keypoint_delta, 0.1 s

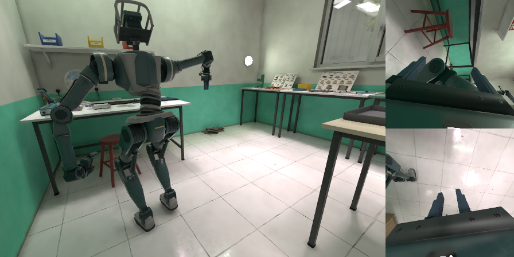R 127 110 1647, -1 100 0, 61 0 80, 30. L -634 494 944, -11 18 98, 36 -91 21, 110. Base. Camera 1039, -1 29 96, 100 2 0

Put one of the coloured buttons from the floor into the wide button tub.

R500500500 L500500500 B495481499
